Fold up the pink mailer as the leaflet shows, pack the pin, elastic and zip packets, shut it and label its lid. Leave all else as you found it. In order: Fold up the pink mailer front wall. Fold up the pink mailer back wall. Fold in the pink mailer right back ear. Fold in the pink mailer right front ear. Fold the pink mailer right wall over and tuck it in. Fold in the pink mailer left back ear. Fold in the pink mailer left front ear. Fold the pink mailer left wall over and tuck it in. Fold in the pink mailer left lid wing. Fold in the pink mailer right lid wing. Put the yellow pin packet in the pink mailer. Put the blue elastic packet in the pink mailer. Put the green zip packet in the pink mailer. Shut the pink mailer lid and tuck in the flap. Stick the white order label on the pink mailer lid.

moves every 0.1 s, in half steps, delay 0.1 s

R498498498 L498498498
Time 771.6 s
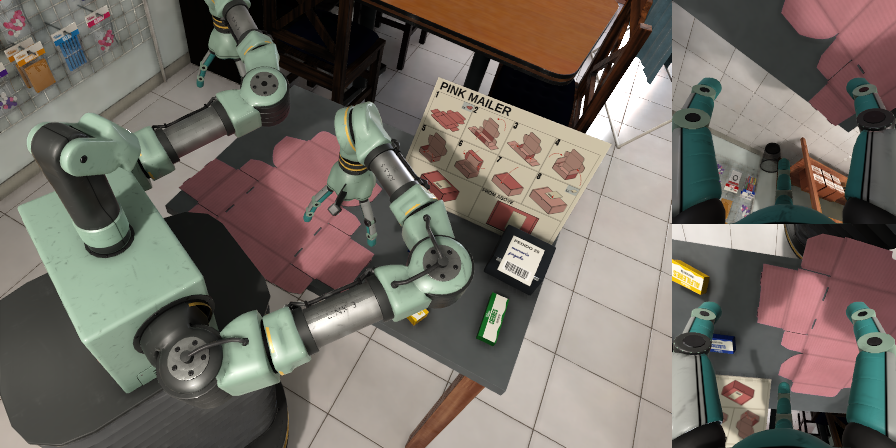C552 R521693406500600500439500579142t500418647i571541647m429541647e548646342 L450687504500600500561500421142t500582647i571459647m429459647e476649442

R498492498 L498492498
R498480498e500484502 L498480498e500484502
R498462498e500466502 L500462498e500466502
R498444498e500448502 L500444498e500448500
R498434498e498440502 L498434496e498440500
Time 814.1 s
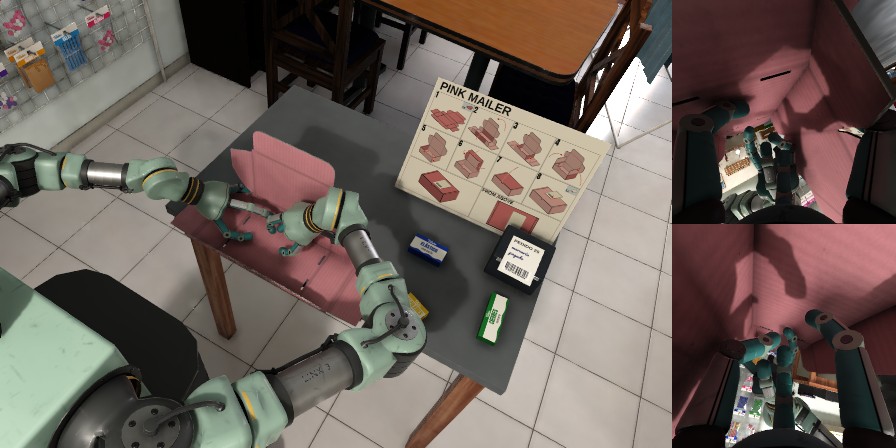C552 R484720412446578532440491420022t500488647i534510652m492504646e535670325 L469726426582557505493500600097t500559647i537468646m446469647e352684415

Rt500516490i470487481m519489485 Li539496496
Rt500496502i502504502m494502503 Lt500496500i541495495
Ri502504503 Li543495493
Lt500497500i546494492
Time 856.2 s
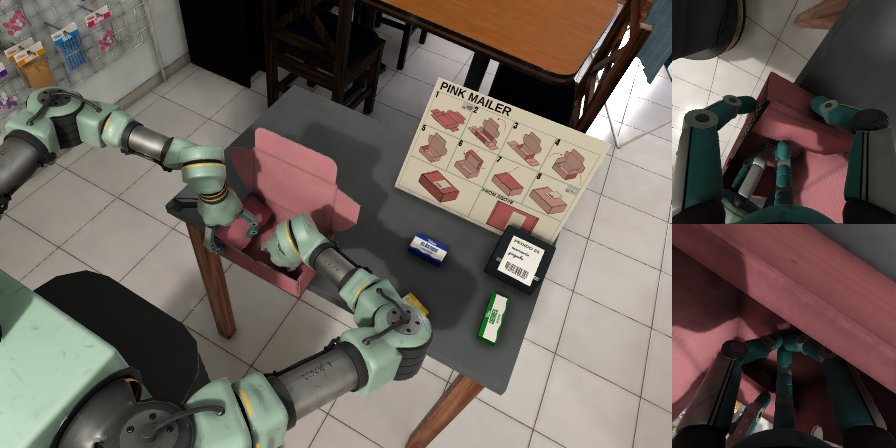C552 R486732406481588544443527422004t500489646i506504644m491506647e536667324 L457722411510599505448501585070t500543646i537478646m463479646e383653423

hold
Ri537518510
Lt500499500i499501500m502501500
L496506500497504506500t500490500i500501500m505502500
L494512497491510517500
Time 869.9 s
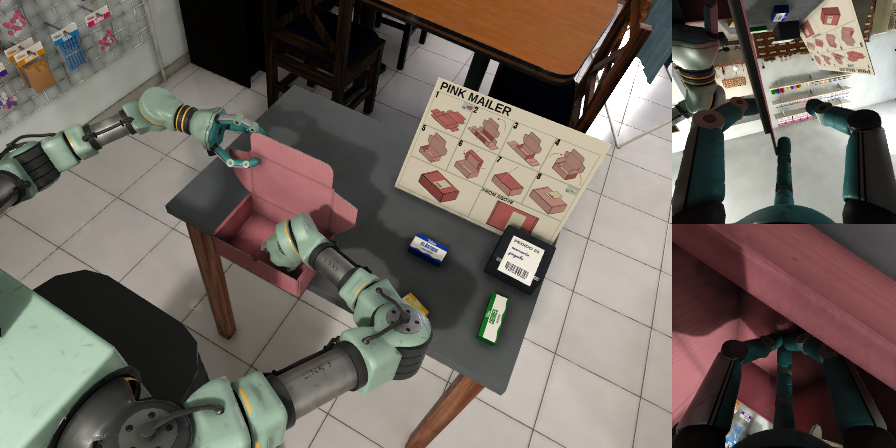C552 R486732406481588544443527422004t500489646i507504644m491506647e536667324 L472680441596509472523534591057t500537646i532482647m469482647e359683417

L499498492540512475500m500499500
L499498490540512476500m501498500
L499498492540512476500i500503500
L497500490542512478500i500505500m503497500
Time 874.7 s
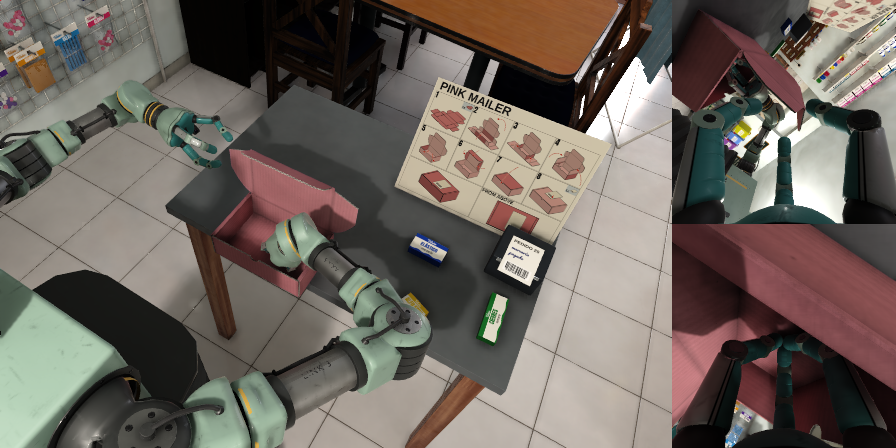C552 R485732406481588544443526422004t500489646i507504644m491506647e536667324 L448692447588516455548477585057t500537646i532482647m468482647e355681417

L497510488473484534500
L499512488475484534500
Ri537519510 L501512490475482534500
L503512490475480534500
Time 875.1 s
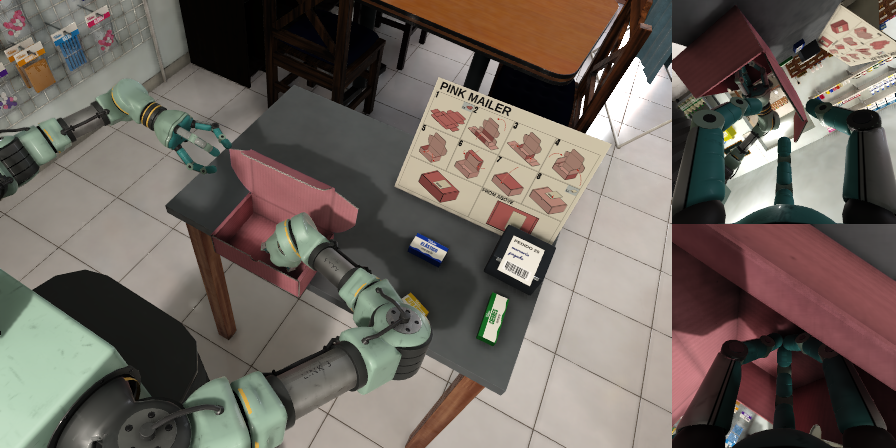C552 R485732406481588544443526422004t500489646i507504644m491506647e536667324 L447695445587528460542499591057t500537646i532482647m468482647e349679417

L503512490475478532500
L505512490475478532500
L507512489474478530500
L517514487476478528500
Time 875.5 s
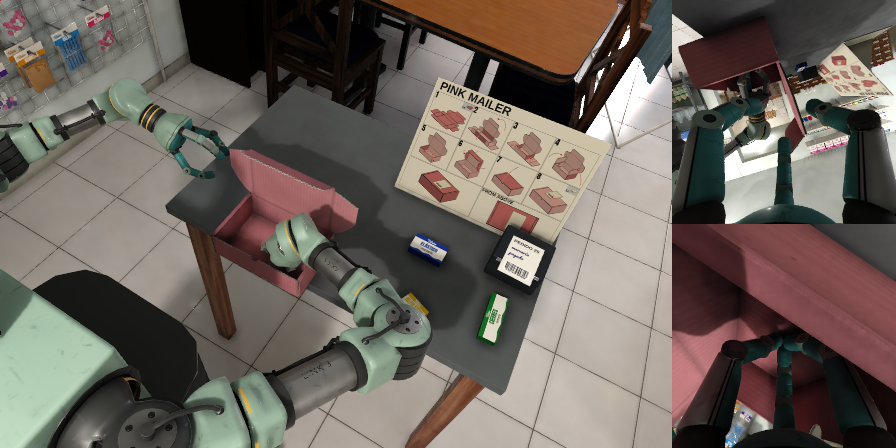C552 R485732406481588544443526422004t500489646i507504644m491506647e536667324 L447697444586539466529520594057t500537646i532482647m468482647e345677417

L540514478484482521500
L557514467
L540510446496496504500
L508506429
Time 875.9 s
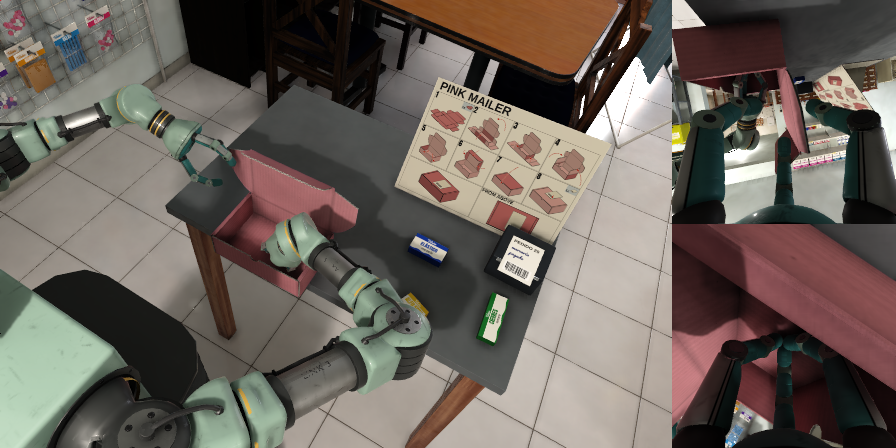C552 R486732406481588544443526422004t500489646i507504644m491506647e536667324 L454700440584546470517531594057t500537646i532482647m468482647e346676417

L485502423
L488500427
L501498440t500498500
L516496452t500496500
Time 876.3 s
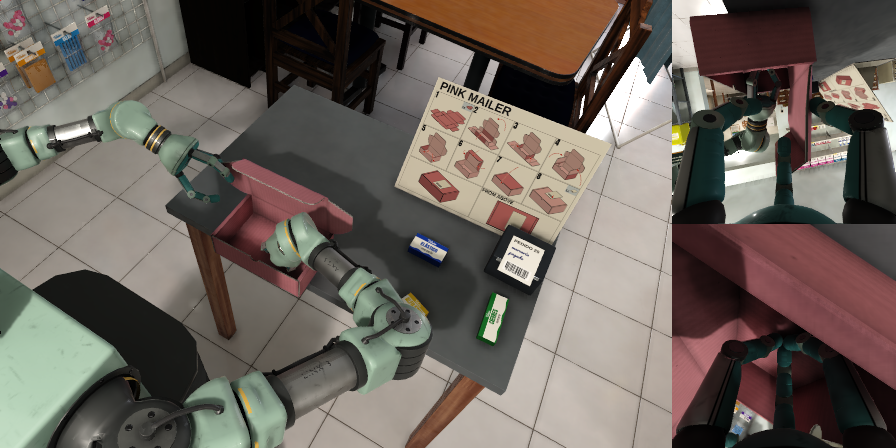C552 R485732406481588543443526422004t500489646i507504644m491506647e536667324 L452701427584546470516531594059t500540647i532482647m468482647e340678415

L540492456t500495500
L565488456t500494499
L586488469t500494499
L595490488t500494499
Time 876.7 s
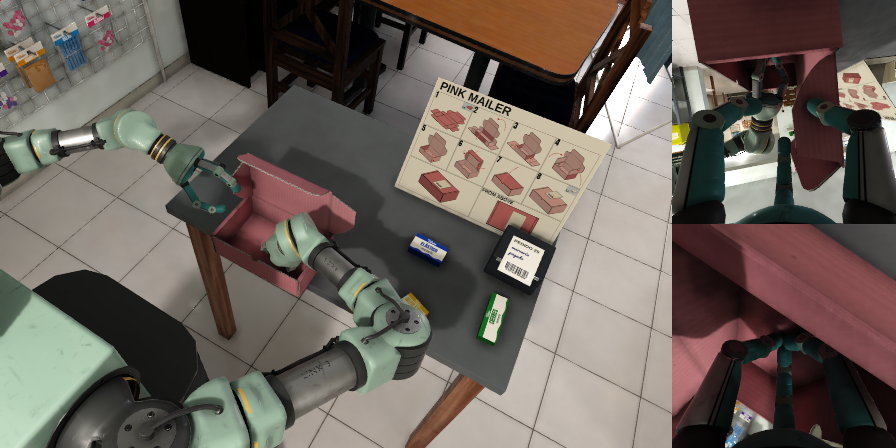C552 R485732406481588543443526422004t500489646i507504644m491506647e536667324 L458700422584546470516532594058t500538647i532482647m468482647e342678415

L591496506
L571500514
L528502504t500501500
L483504483t500502501
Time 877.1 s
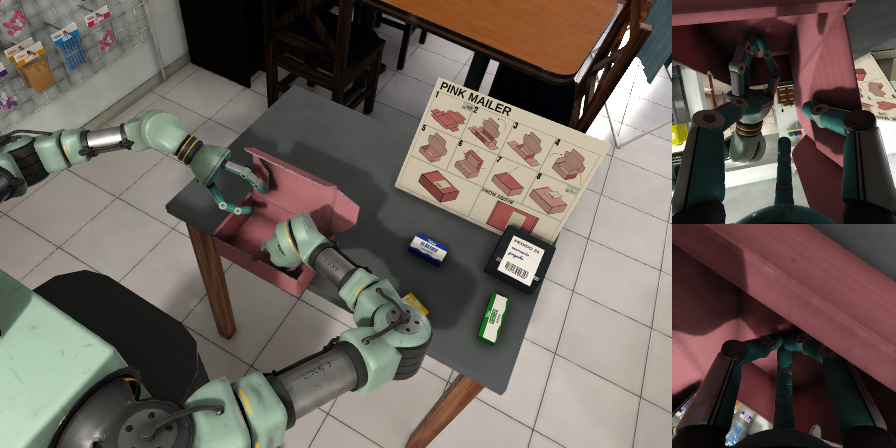C552 R486733406481588544443526422003t500489646i507504644m491506647e536667324 L472699422584546470517531593054t500532646i532482647m468482647e356679418

L437502465t500503501
L410500456t500504501
L406498458t500504501
L421498469t500503500
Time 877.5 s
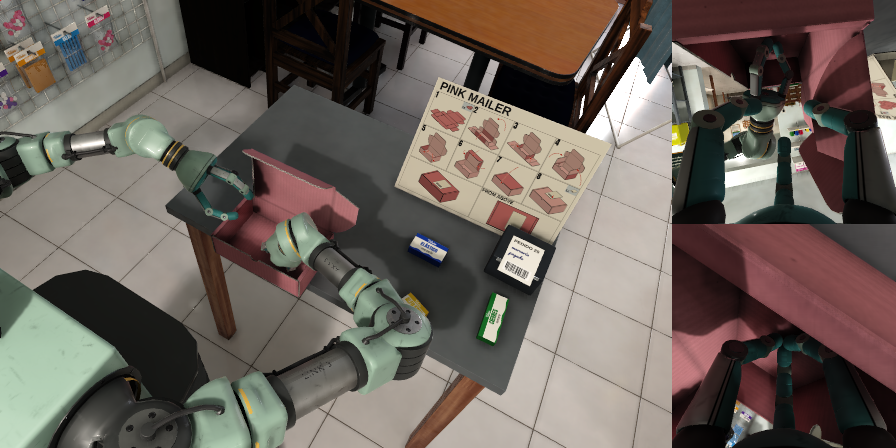C552 R486732406481588544443526422004t500489646i507504644m491506647e536667324 L462700416584546470516531594056t500535647i532482647m468482647e347679416

L452498482
hold
L496498496
Lt500499500
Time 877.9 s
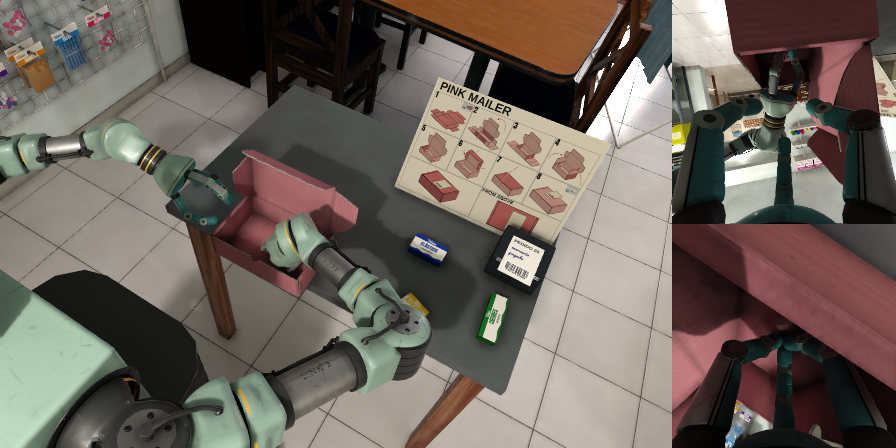C552 R485732406481588544443527422004t500489646i507504644m491506647e536667324 L454700413584545470517531594057t500537647i532482647m468482647e337678414

hold
hold
R501508494t500495500i541522509m496502500 L510500495511500507500t500496500i496502500m504502500
R501486494t500487500i550527505m489506500 L519502490521502516500t500488500i490506500m511506500
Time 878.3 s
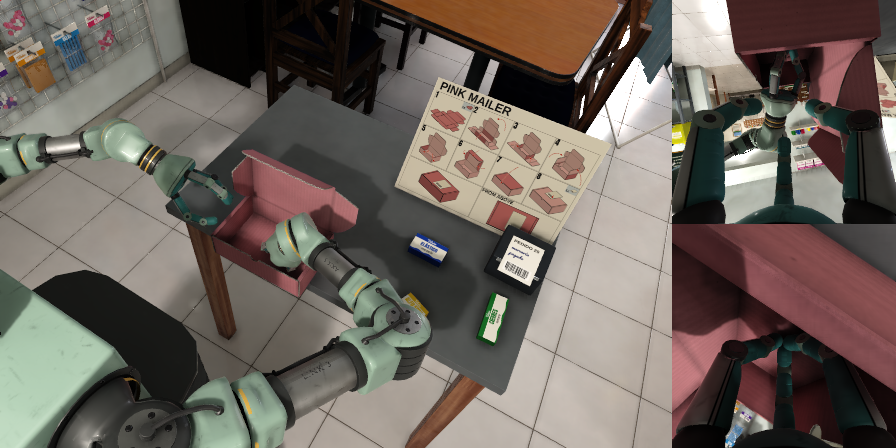C552 R486732406481588544443526422004t500489646i507504644m491506647e536667324 L454699413584546470517531594056t500536647i532482647m468482647e337678413

R501450492t500479500i559532500m482510500e508460503 L529502485532504521500t500488500i490506500m511506500
R505418486t500480500i556531497m481510500 L533500483536504525500t500488500i489506500m511506500
R506396481t500487500i542524495 L534500479538506527500t500488500i489506500m511506500
R509386483500502504500i519512495m493504500 L534500479538506527500t500488500i489506500m511506500
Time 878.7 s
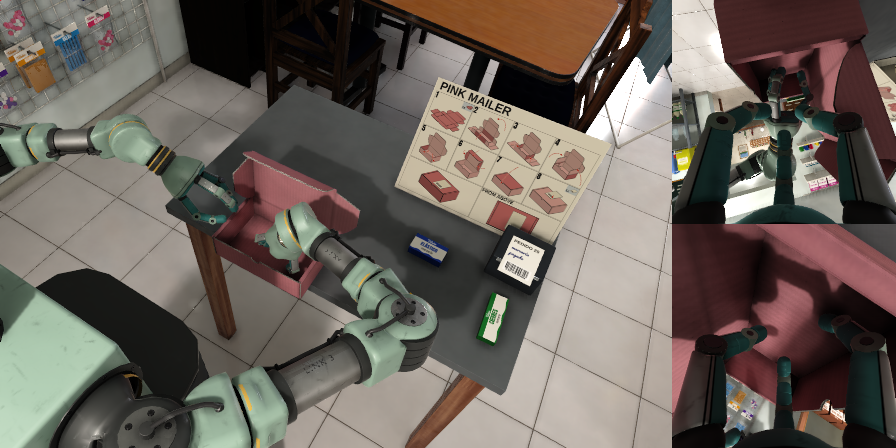C552 R486724406481589542443525422069t500467647i556530648m473516647e537661325 L458701412577560477516517597029t500522647i520489647m481489647e342673417

R528400474501504514500i480490501 L533504481538506527500t500497499i496502498m504502498
R549430462500508526500i469484503 L535508485537506529500t500488494i485509491m516509491
R570458450501512536500i472485502 L543512488535504531500t500498499i497501499m503502499
R578474447500512542500i484491500 L551518490531500535500t500490496i488507495m512507494
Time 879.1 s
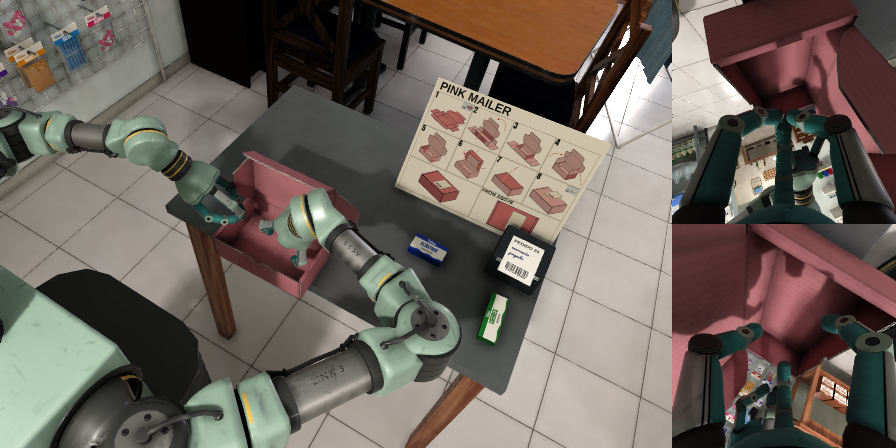C552 R491709402475586544439520424065t500464647i542524647m468518647e542653318 L463703409565575489519498598001t500509644i508496643m493496643e353666422

R580480445500512544500i493496499 L558524495527496538500t500490495i488507493m512507492
R578482447500512544500 L562532499525492538500t500483490i479512485m521512484
R576480447498512544500 L564542503523488538500t500505503i504497503m496498503
R574480450498512544500 L562554503523488536500t500503502i502498502m498499502
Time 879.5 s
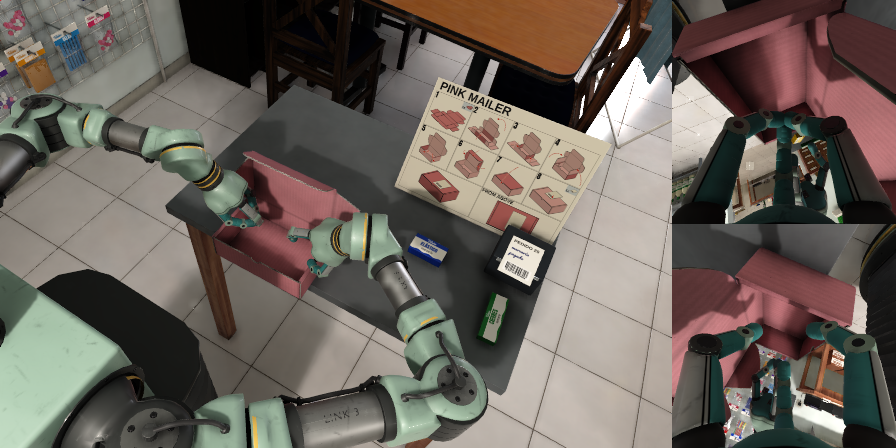C552 R504705393457578546430504428057t500464647i532518647m468518647e548657300 L473708409548588503518486597000t500507644i506497643m495497643e373658424

R572478456498510544500 L552570500518490529500t500504502i504498503m496498503
R571478466498510544500 L540582497512494519500t500498499i498501499m502501499
R568478494500510544500 L528590496507496509500t500500501i501499501m498499501
R564480521504512542500 L516588497502498504500t500497499i496502498m504502498
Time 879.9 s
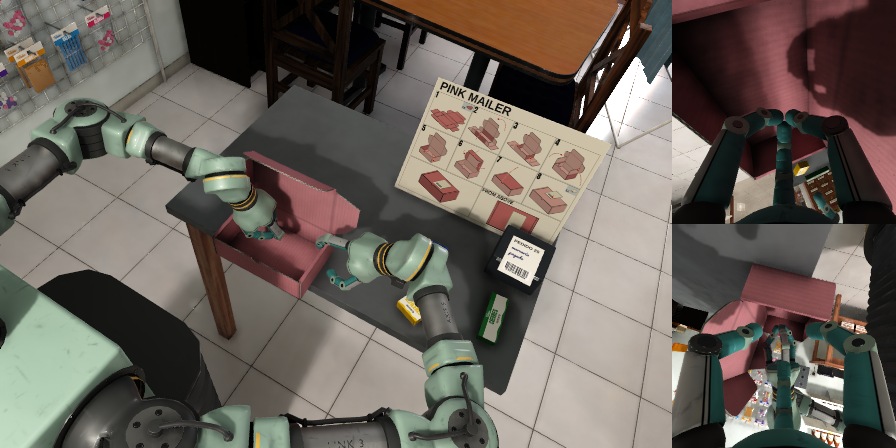C552 R516702386441565548427484433057t500464647i532518647m468518647e550660287 L482720410533593515516479597002t500510645i508496645m492496645e393656420

R554486540505510538500 L508572497t500493497i491505495m509505495
R542490541507508530500 L502556498t500501501i502499502m498499502
R524494528504506518500 L500542498i503498502m497498502
L498534496
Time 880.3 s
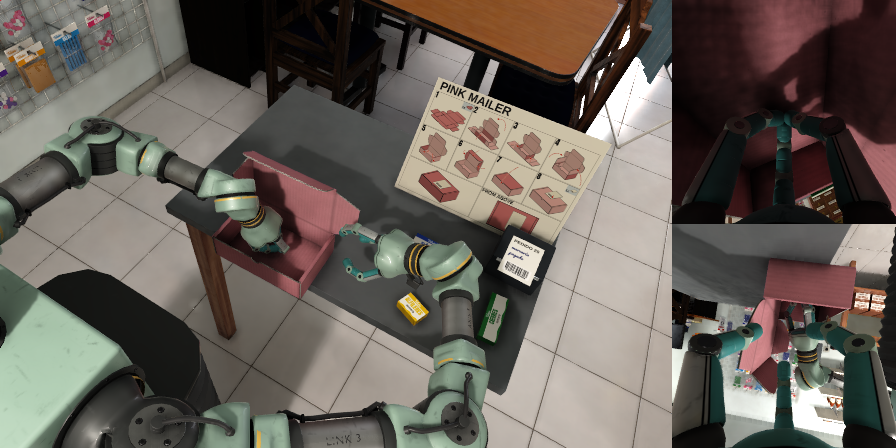C552 R525700392432550553429470436057t500464647i532518647m468518647e548665291 L484732410532594515515479597001t500509646i507496645m492496646e397665418

L496526496
Li505496504m498497502
R500500502500500500500 L496526498i505495504m498496502
Li506494505
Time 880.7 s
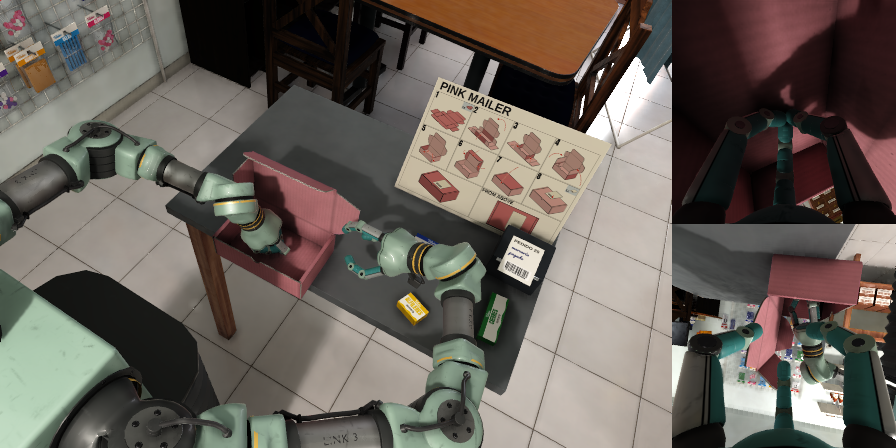C552 R526699392432549554429469437057t500464647i532518647m468518647e548666293 L484733409533593516515478596001t500511647i506498644m492497645e397666417

Li507494505m497495502
Li508493506m497494503
R501498512500500502500 Li509492506
R509500531502500504500 Lt500501500m497493503
R498500552503500506500 Li510491507m496493504
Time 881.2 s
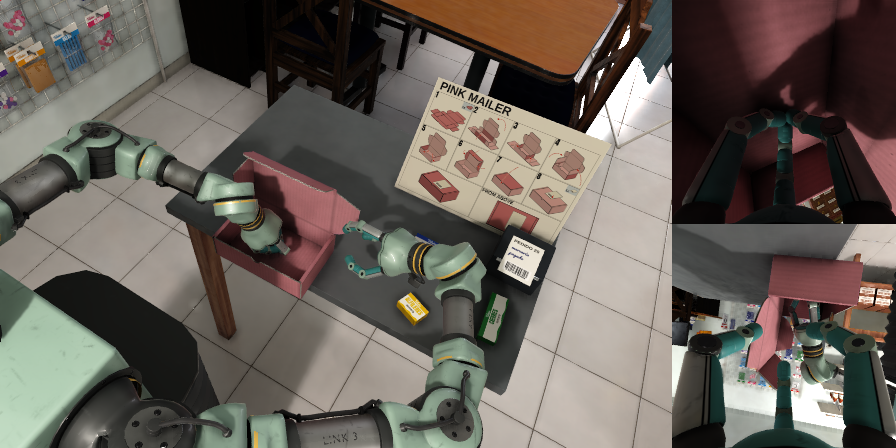C552 R526699393431549554429469437057t500464647i532518647m468518647e548666293 L484733409533593516515478596001t500511647i506498644m492497645e397666417

R474504566 Li511490507m496492504
R450506546 Li512489508
R440508503 Li513489508m496491504
R441506465502500500500 Li514488508
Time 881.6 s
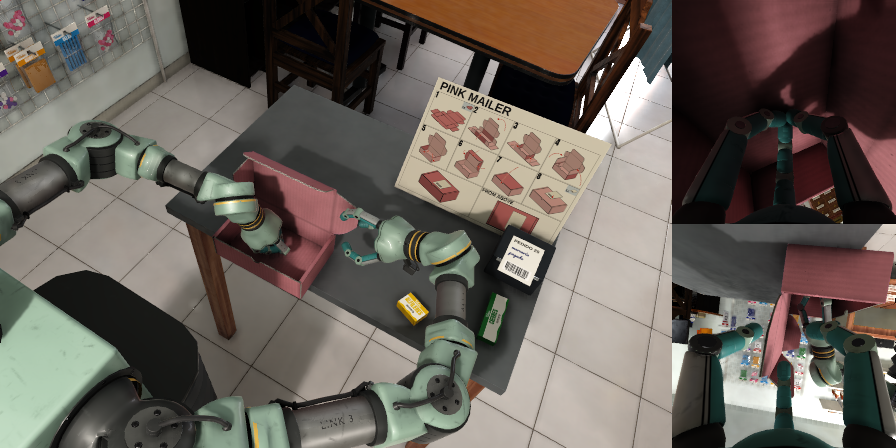C552 R523700402430546554430468436057t500464647i532518647m468518647e545668302 L484733409533593516515478596001t500511646i506498644m492497645e397666417

R441502449 Li515488509m495490505
R444500457 Li516487509
R450498474 Lt500499500i517486509
R448494496t500504499 Li518486509m495489505
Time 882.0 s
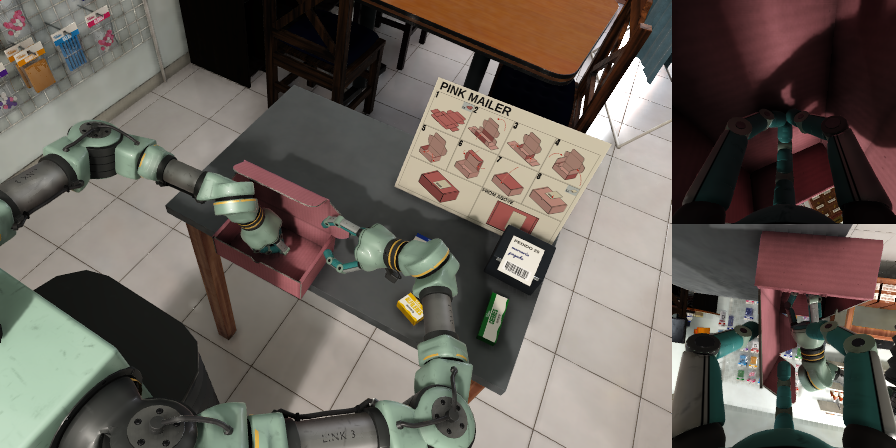C552 R514701395430546555429469437059t500460647i532518647m468518647e547669293 L484733409533593516515478596002t500512646i505497644m492497646e397666417

R433490518t500505499e498496520 Li518485509m494489505
R425488541t500506499 Li519485509
R429488564 Li520484509m494488505
R442490577 Li521484510m493488505
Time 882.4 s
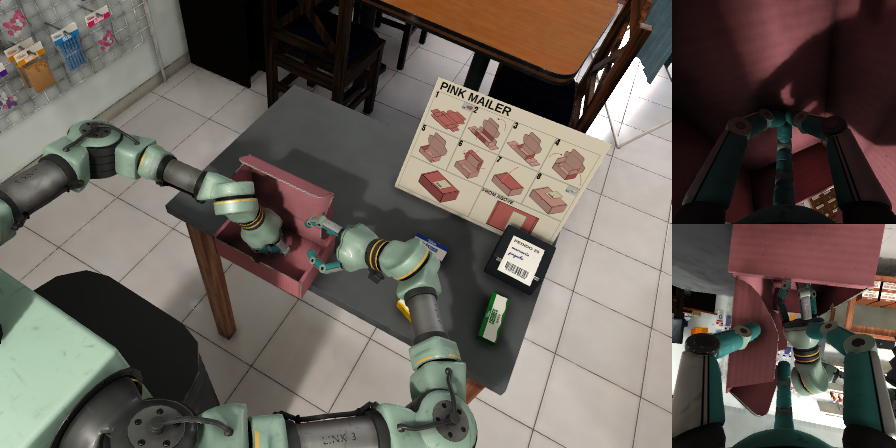C552 R505700396430546555429469437058t500461647i532518647m468518647e547669294 L484733410533593516515478596001t500511647i506497644m492496646e397666417

R462498577t500503500 Li522483510m493488505
R480502550 Li523483510m493488505
R492504503t500499501 Li524483510m493488505
R502502452t500497501 Li525483510m492488505
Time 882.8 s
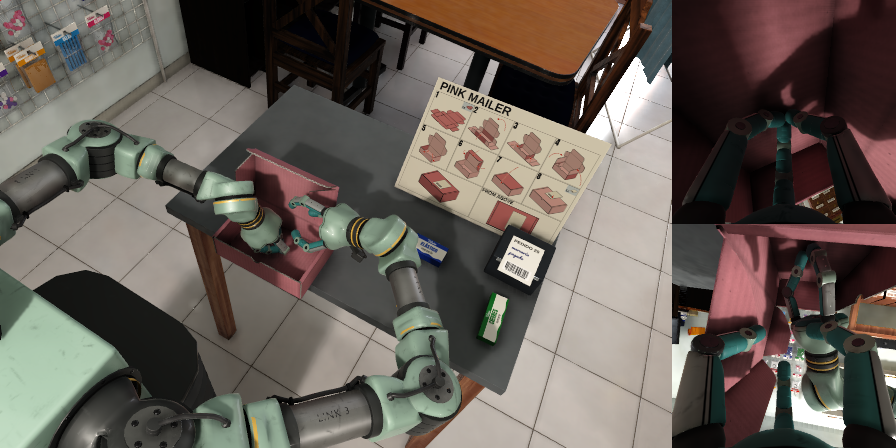C552 R497699408430546555430468436054t500468646i532518647m468518647e544670306 L484733410533593516515478596002t500511646i505496645m492495646e397666417

R510500409t500496501 Li526483510
R515498396t500496501 Li527483510
R516498404t500496500
R512498433t500498500 Li528482509
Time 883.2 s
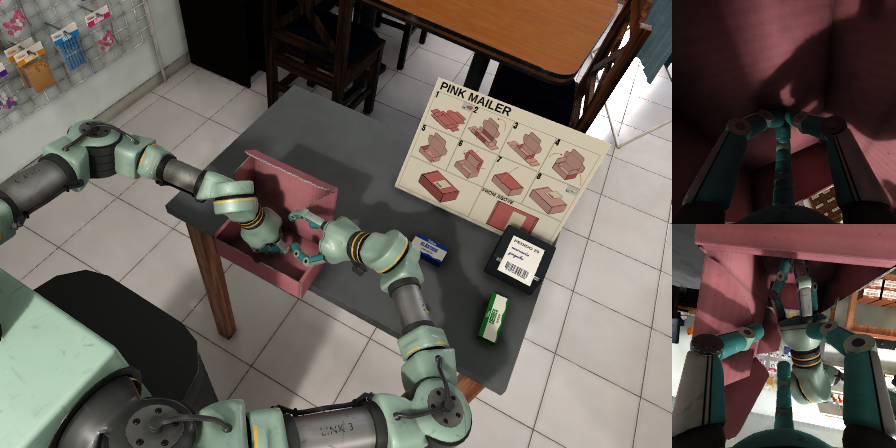C552 R498700397430546555429469436056t500465647i532518647m468518647e547669295 L484732410533593516515478596003t500511646i506496645m491494647e397666417

R507498463 Li529481509m492490504
Rt500501500
Li529481509
Li530481509m493492504
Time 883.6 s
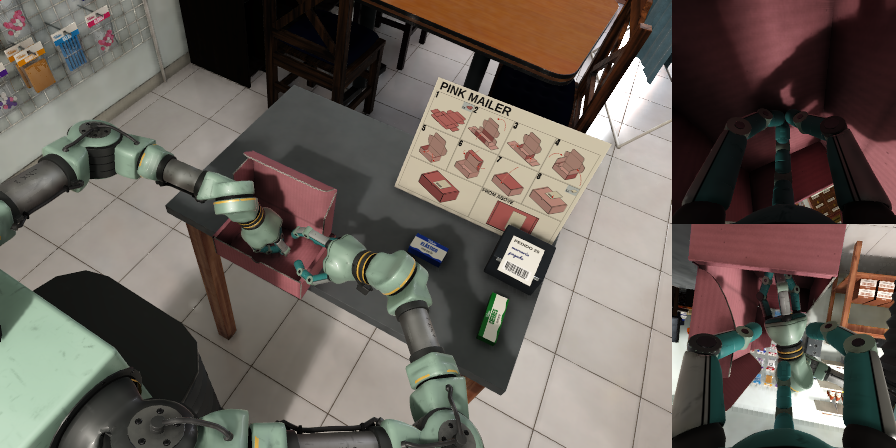C552 R500700388430546555430469436057t500463647i532518647m468518647e548668286 L484732410533593516515478596005t500511646i507496645m490492647e397666417

Li530480509
Li531480509m494494503
L494520497498498504500t500509500i539475507m486490503
L494502497498496504500t500517500i549469503m477485501
